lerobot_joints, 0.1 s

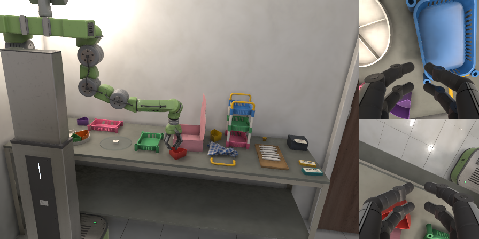R joints 81 -5 61 36 144 111 -53, 146 -645 905, 1 0 -100, -44 90 0, 16, tips 18 -16 147, 18 16 147, -18 16 146, -18 -16 146. L joints 10 3 29 69 45 -126 -70, 508 271 905, 1 0 -100, 25 97 0, 15, tips 18 15 147, 18 -16 146, -18 -16 146, -18 16 146. Torso joints 835. Base. Camera -1319 -838 1635, 93 10 -35, 13 -99 5
{"right_j1.pos": 81.5, "right_j2.pos": -5.1, "right_j3.pos": 60.5, "right_j4.pos": 35.8, "right_j5.pos": 144.2, "right_j6.pos": 110.8, "right_j7.pos": -53.4, "right_grip.pos": 12, "right_thumb_x.pos": 18.3, "right_thumb_y.pos": -15.6, "right_thumb_z.pos": 146.5, "right_index_x.pos": 18.4, "right_index_y.pos": 16.0, "right_index_z.pos": 146.6, "right_middle_x.pos": -18.4, "right_middle_y.pos": 15.7, "right_middle_z.pos": 146.3, "right_ring_x.pos": -18.4, "right_ring_y.pos": -15.7, "right_ring_z.pos": 146.4, "left_j1.pos": 9.9, "left_j2.pos": 3.4, "left_j3.pos": 28.6, "left_j4.pos": 69.5, "left_j5.pos": 44.8, "left_j6.pos": -126.4, "left_j7.pos": -69.8, "left_grip.pos": 12, "left_thumb_x.pos": 18.4, "left_thumb_y.pos": 15.5, "left_thumb_z.pos": 146.8, "left_index_x.pos": 18.4, "left_index_y.pos": -15.6, "left_index_z.pos": 146.4, "left_middle_x.pos": -18.4, "left_middle_y.pos": -16.1, "left_middle_z.pos": 146.3, "left_ring_x.pos": -18.4, "left_ring_y.pos": 15.6, "left_ring_z.pos": 146.2, "t1.pos": 834.8, "forward.pos": 0.0, "left.pos": 0.0, "turn_left.pos": 0.0}

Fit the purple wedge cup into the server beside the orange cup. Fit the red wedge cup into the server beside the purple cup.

{"right_j1.pos": 81.7, "right_j2.pos": -5.0, "right_j3.pos": 60.5, "right_j4.pos": 35.7, "right_j5.pos": 144.3, "right_j6.pos": 110.7, "right_j7.pos": -53.5, "right_grip.pos": 13, "right_thumb_x.pos": 18.3, "right_thumb_y.pos": -15.7, "right_thumb_z.pos": 146.5, "right_index_x.pos": 18.4, "right_index_y.pos": 15.4, "right_index_z.pos": 146.5, "right_middle_x.pos": -18.4, "right_middle_y.pos": 15.9, "right_middle_z.pos": 146.3, "right_ring_x.pos": -18.4, "right_ring_y.pos": -16.0, "right_ring_z.pos": 146.4, "left_j1.pos": 9.9, "left_j2.pos": 3.0, "left_j3.pos": 28.9, "left_j4.pos": 69.8, "left_j5.pos": 45.0, "left_j6.pos": -126.7, "left_j7.pos": -69.6, "left_grip.pos": 12, "left_thumb_x.pos": 18.4, "left_thumb_y.pos": 15.5, "left_thumb_z.pos": 146.9, "left_index_x.pos": 18.4, "left_index_y.pos": -15.7, "left_index_z.pos": 146.4, "left_middle_x.pos": -18.4, "left_middle_y.pos": -16.5, "left_middle_z.pos": 146.5, "left_ring_x.pos": -18.4, "left_ring_y.pos": 15.5, "left_ring_z.pos": 146.3, "t1.pos": 834.8, "forward.pos": 46.4, "left.pos": 8.9, "turn_left.pos": 0.1}
